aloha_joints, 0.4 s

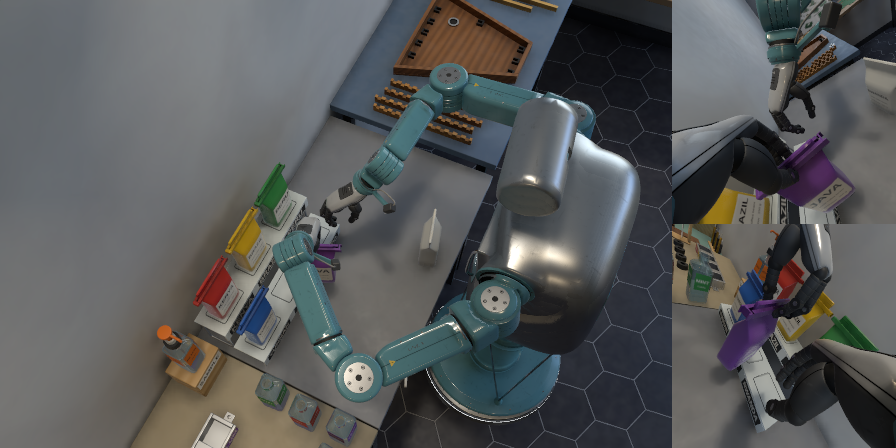R joints 90 9 -86 96 53 -69 60, 486 99 203, -1 6 -100, 84 55 3, 28, tips 15 26 124, 21 69 126, 5 68 125. L joints 87 57 -69 99 103 -70 -27, 501 217 260, 0 -1 -100, -39 92 0, 11, tips 15 -35 124, 21 -60 125, 4 -61 125. Torso joints 314. Base. Camera 87 726 1641, 25 -38 -89, -89 -45 -6
[1.525, 0.987, -1.209, 1.731, 1.799, -1.217, -0.463, 0.11, 0.015, -0.035, 0.124, 0.021, -0.060, 0.125, 0.004, -0.061, 0.125, 1.575, 0.154, -1.502, 1.675, 0.930, -1.206, 1.039, 0.29, 0.015, 0.026, 0.124, 0.021, 0.069, 0.126, 0.005, 0.068, 0.125, 0.314, 0.000, 0.000, 0.000]

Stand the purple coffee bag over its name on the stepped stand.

[1.566, 1.020, -1.261, 1.777, 1.625, -1.136, -0.120, 0.00, 0.017, -0.053, 0.118, 0.021, -0.049, 0.121, 0.004, -0.055, 0.123, 1.576, 0.155, -1.502, 1.676, 0.930, -1.207, 1.040, 0.29, 0.015, 0.026, 0.124, 0.021, 0.069, 0.126, 0.005, 0.068, 0.125, 0.314, 0.000, 0.000, 0.000]
